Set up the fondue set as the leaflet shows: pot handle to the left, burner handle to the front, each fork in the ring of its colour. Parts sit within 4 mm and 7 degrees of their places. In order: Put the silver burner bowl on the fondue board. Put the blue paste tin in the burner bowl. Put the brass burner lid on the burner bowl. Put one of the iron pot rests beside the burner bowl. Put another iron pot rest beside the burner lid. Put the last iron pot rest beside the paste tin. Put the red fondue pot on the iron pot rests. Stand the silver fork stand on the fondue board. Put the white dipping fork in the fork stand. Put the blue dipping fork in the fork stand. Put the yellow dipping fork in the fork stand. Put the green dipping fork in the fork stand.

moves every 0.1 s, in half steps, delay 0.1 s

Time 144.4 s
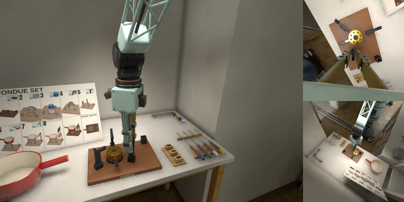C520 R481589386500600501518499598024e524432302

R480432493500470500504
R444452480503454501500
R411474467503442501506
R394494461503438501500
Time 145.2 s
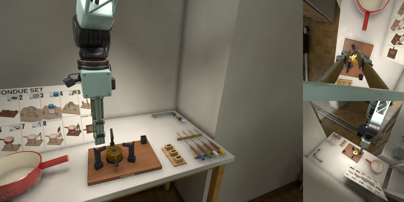C520 R449577374497600503448496586033e507429289

R391502460502444506500
R389504461502444506500
R390502458504442505504
R399502463504446505500
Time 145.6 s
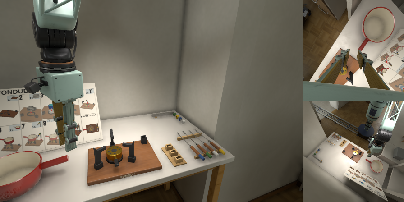C520 R422577364494600503414493550039e495435283

R408506466502450506500
R429520475502454506500
R449538482502458506500
R473546492502470506500
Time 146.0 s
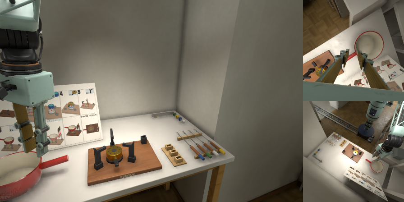C520 R407580358492600502402492520039e486444280

R493542499500482506500
R501530502500492504500
R503520503
R502510499
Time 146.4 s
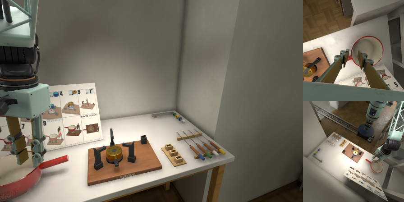C520 R405588358490599501401490508039e485448282

R502504499
hold
hold
R501518502
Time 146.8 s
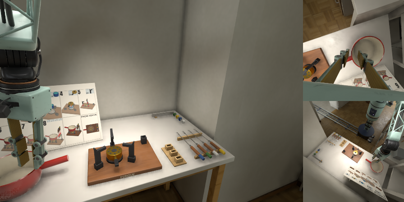C520 R405589357489599501401489508039e486448282

R503536503
R502546504
R500540500
R500532500
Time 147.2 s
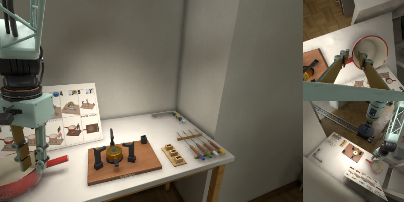C520 R405596358489599501401489508039e485454283

R500524500
R500510500
hold
hold
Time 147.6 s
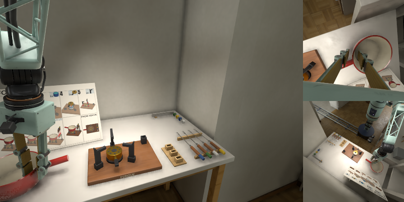C520 R405600358489599501401489508039e484455284

R500498500500502500461
hold
R500500500
hold
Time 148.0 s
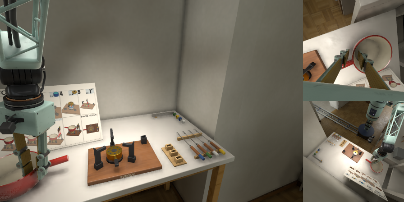C520 R405600358489599501401489509034e484455284

hold
hold
hold
hold
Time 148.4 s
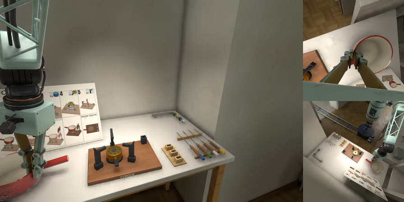C520 R405600358490600501401490509008e484456284

hold
hold
R500482500502506504500
R500464500501516502500
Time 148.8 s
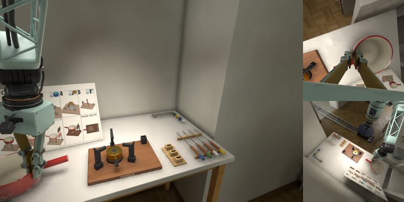C520 R405600358490600501401490510008e484455283

R501452502499524503500
R502454504498530501500
R506462504496534502500
R504462505498536501500
